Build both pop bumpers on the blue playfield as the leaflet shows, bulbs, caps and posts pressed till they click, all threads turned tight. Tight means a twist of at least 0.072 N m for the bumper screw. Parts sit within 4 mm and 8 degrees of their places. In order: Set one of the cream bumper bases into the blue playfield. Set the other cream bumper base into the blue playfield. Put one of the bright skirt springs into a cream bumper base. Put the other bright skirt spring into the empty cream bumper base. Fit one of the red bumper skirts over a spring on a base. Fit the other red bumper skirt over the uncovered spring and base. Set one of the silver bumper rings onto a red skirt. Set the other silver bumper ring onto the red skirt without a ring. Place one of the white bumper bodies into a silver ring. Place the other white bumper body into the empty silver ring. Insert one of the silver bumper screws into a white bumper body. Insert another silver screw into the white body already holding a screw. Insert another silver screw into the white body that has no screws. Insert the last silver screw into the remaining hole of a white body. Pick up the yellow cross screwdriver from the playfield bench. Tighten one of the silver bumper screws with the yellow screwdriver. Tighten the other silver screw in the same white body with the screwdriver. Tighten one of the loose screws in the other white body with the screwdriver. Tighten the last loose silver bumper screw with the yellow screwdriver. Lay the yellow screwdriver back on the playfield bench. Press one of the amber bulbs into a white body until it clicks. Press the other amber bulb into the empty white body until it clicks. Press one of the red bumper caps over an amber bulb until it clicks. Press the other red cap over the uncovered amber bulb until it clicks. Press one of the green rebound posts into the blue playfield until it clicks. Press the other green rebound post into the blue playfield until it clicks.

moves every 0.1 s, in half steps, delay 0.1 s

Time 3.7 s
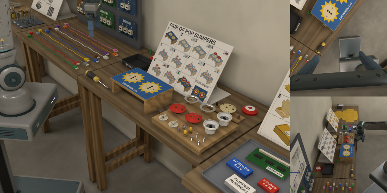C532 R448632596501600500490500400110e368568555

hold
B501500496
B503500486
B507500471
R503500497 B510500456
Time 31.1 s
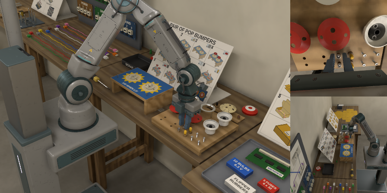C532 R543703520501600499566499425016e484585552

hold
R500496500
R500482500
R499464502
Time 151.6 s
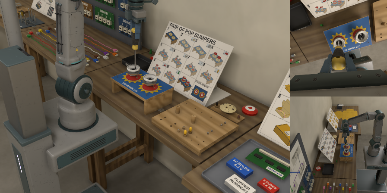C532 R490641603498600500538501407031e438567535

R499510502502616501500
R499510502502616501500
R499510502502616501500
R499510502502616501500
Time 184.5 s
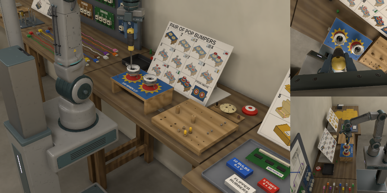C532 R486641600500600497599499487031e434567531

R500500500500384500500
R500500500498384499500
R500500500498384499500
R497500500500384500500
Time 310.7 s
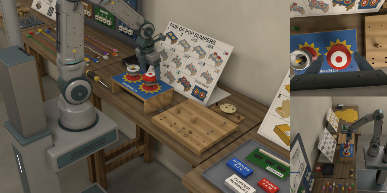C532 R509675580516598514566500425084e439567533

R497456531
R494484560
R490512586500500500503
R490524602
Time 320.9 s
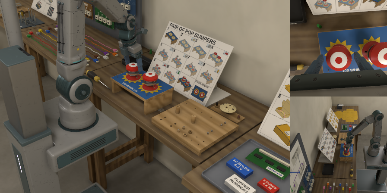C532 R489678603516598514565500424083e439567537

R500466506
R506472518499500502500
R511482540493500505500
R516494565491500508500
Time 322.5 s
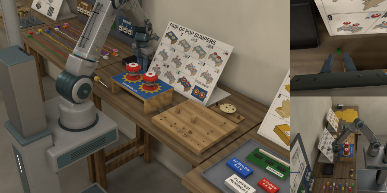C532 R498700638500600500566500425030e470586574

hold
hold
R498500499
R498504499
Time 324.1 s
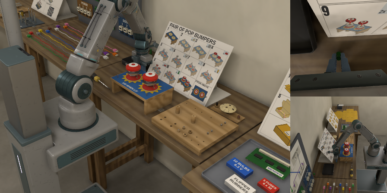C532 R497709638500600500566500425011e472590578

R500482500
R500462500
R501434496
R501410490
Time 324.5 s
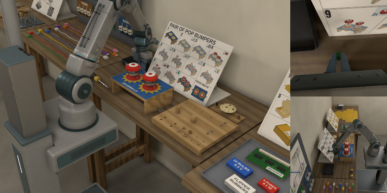C532 R497703638500600500566500425011e471588576

R501398480
R501398467
R503404450
R504414433
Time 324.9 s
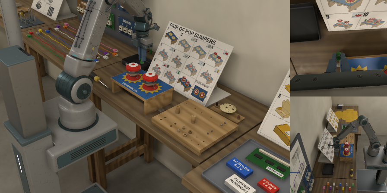C532 R498682632500600501566500425011e464579565

R507432417
R509450406
R510466398
R508478394
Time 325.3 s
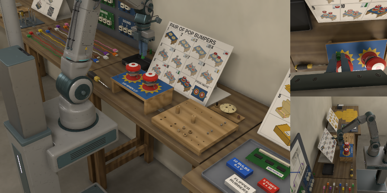C532 R499668613500600501566500425011e454571550

R509490393
R511498391
R510500388
R509502390
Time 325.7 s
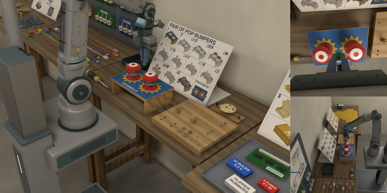C532 R502666590501600501566500425011e443568537

R509510393502502501500
R510522398
R507544420
R504562446
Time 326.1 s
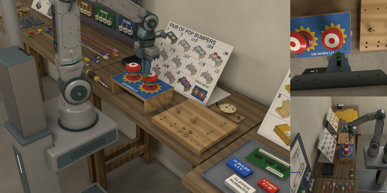C532 R504669567500600502565501424011e435567530

R505562473
R503548490
R500526497
hold
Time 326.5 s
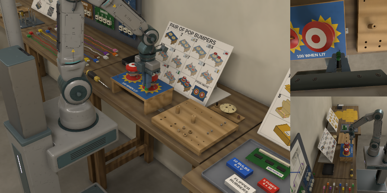C532 R504680561500600501565501424011e440567532

hold
hold
hold
R503504500497500500500
R504508498496500499500
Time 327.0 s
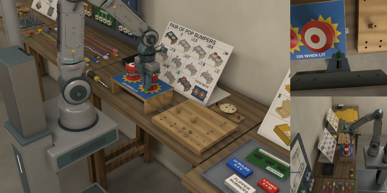C532 R504681561500600501565501424011e441567532

R504510498496500499500
R501510498
R501512498
R500512500
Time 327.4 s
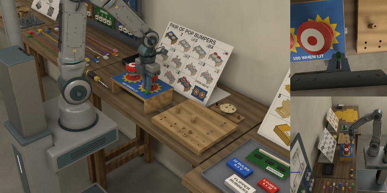C532 R505684561501600498565498424011e443567533

R500512500
R500510500
R500510500
R500512500
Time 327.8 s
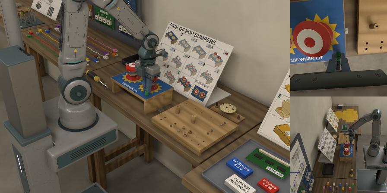C532 R505686561501600498565498424011e445568534

R500512500
R500510500
R500514500
R500520500
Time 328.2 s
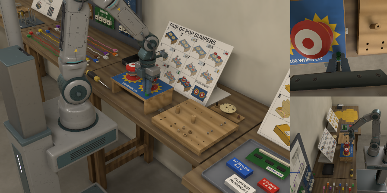C532 R505688561501600498565498424011e446568535

R500522500
R502500501
hold
hold
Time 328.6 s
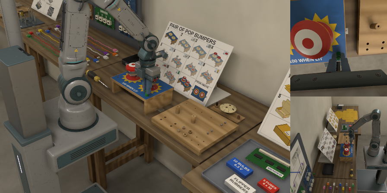C532 R505688561500600498565498424011e446568535

hold
hold
hold
R500500500500500500515
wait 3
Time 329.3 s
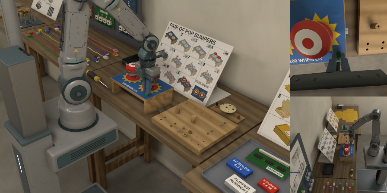C532 R505688561501600498566498424011e446568535

hold
hold
R500498500
R500482500
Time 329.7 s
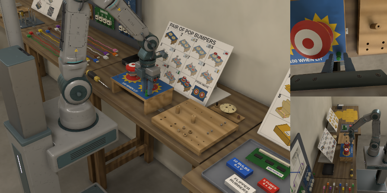C532 R505688561501600498565498424026e446568535

R500458500
R500430500
R500410506
R498408521501498498500
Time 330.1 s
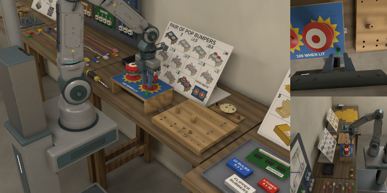C532 R505676561501600498565498424026e440567532

R496418541503496497500
R496446570505496497500
R494476591505494497500
R493504604507492495500
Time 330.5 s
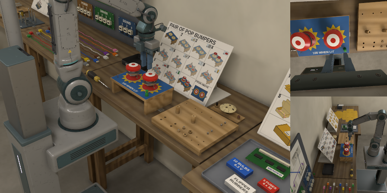C532 R504662570503600501567499426026e433567529

R492518606508492494504
R490524604508492494500
R493526604510492495500
R493526604510492495500
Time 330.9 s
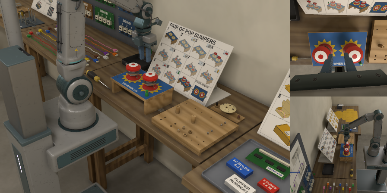C532 R502665596507600507572499430030e440567535

R492524606508492494500
R492524606508492494500
R492526606508494494500
R493526604508494494500
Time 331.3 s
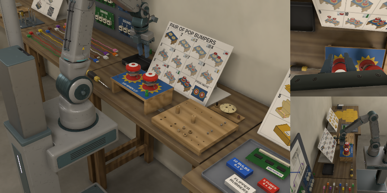C532 R500670619511599513576500435030e449570545

R490524604508492494500
R490524604510492495500
R492524606510492495500
R493524604508492494500
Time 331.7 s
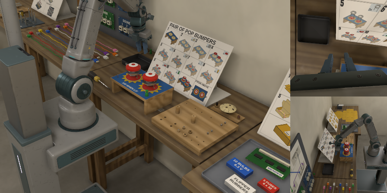C532 R498676642513597519579501439030e457575558

R492524606508492494500
R492524606508492494500
R493524604508492494500
R493524604508492494500
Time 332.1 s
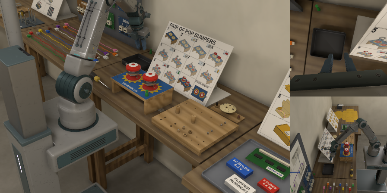C532 R496681665516595525583501444030e462583574

R492522606510492495500
R492522606510492495500
R495522603508492494500
R505522596507494495500
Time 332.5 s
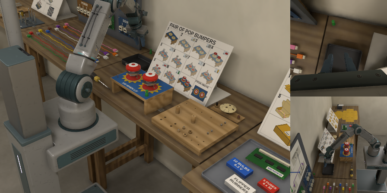C532 R494686688518593531586501449030e464594589

R519522589505496497500
R533518575505496497500
R542516562
R549514554
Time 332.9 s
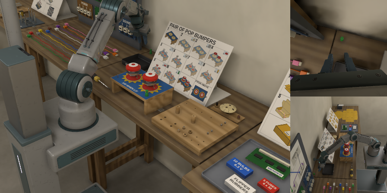C532 R499691706520592535587500451030e466610602

R552516549
R549522544
R542528538
R525536523
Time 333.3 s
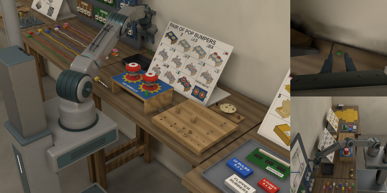C532 R510696716519592535587500451030e470630611

R509536508
R502518501
hold
R502500501
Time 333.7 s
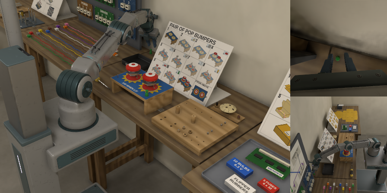C532 R512702718520591535587500451030e471640614

hold
hold
R496516499
R492530501
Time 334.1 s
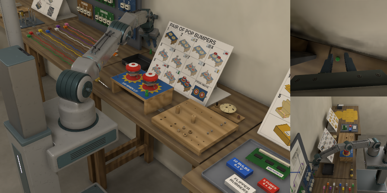C532 R512702718520591536587500451030e471641614

R493534499
R497530500
R500516500
R500506500
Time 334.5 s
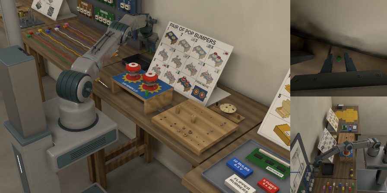C532 R511708718520591535587500451030e471641615

hold
R501498498500500500470
hold
hold
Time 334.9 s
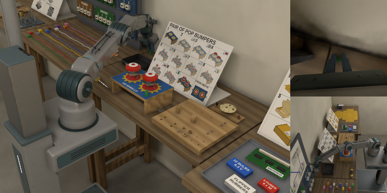C532 R511709718520591535587500451015e471642615

hold
R500490500
R498476499
R497452495
R496426489500502500500
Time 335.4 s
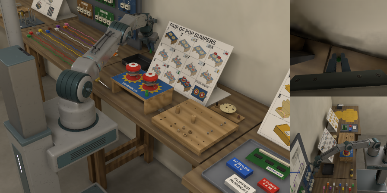C532 R511707718520591535587500451011e471640614

R494410476500506500500
R486410457500512500500
R482420438500518500500
R478436421500522500500
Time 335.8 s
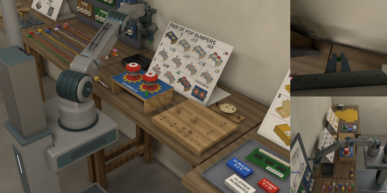C532 R509689713522591535585500447011e469624609

R472456409500524500500
R469476400499528502500e465402433
R470490396497528500500
R470498396497528500500
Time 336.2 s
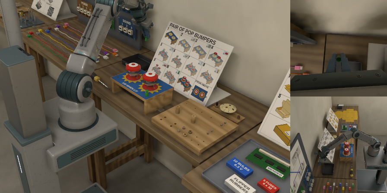C532 R503678694528591531574501433011e462599595

R467500396497530500500
R466502395499530502500
R467502396500528500500
R467502396498528499500
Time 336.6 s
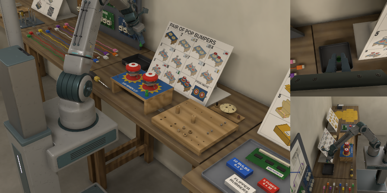C532 R496678672533591524558501418011e452585582

R467502396497528500500
R467502396499528502500
R467500396500530500500
R467500396498530499500
